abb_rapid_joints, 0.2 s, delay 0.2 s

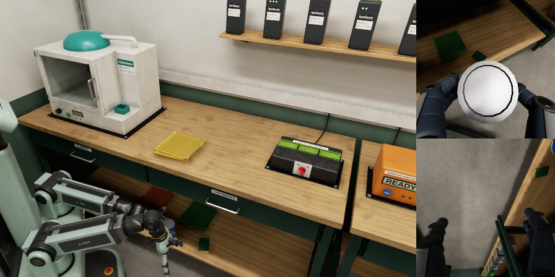R joints 17 105 13 0 -89 -75, 514 -313 703, 26 -8 -96, 53 85 8, 126, tips 0 -75 146, 12 74 147, -12 74 147. L joints -33 83 11 -32 -59 147, 554 -29 577, 60 14 -79, 23 -97 0, 61, tips 0 43 146, 12 -33 146, -12 -38 147. Torso joints 315. Camera 383 -1127 1821, 28 80 -54, 95 -32 0
T_ROB_R: MoveAbsJ [17.2,105.2,13.5,0.2,-89.2,-74.6], vmax, fine, tool0;
T_ROB_R: g_MoveTo 126.1;
T_ROB_R: Set_thumb [0.0,-74.9,145.6];
T_ROB_R: Set_index [11.5,73.6,146.7];
T_ROB_R: Set_middle [-11.5,73.6,146.7];
T_ROB_L: MoveAbsJ [-33.2,82.6,10.8,-31.8,-58.6,147.4], vmax, fine, tool0;
T_ROB_L: g_MoveTo 61.0;
T_ROB_L: Set_thumb [0.0,42.6,145.5];
T_ROB_L: Set_index [11.5,-32.8,146.2];
T_ROB_L: Set_middle [-11.5,-38.1,146.8];
Set_torso [315.2];

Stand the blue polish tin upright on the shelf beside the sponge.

T_ROB_R: MoveAbsJ [17.1,105.1,12.5,0.2,-89.1,-74.5], vmax, fine, tool0;
T_ROB_L: MoveAbsJ [-25.7,75.6,26.5,-29.5,-48.2,140.9], vmax, fine, tool0;
T_ROB_L: g_MoveTo 46.2;
T_ROB_L: Set_thumb [0.0,26.0,143.5];
T_ROB_L: Set_index [11.5,-21.5,144.1];
T_ROB_L: Set_middle [-11.5,-23.4,144.6];
